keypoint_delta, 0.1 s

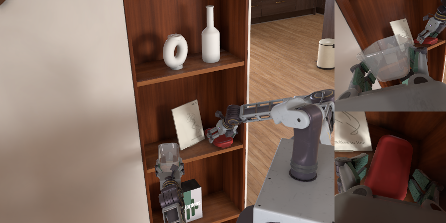R 195 994 1692, -21 79 57, 94 1 33, 107. L -58 922 1356, -3 1 100, 100 -1 3, 78. Camera 1024, -3 44 90, 100 7 0

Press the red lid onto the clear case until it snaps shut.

R500501501500501500501501500 L500500500489500500511499500
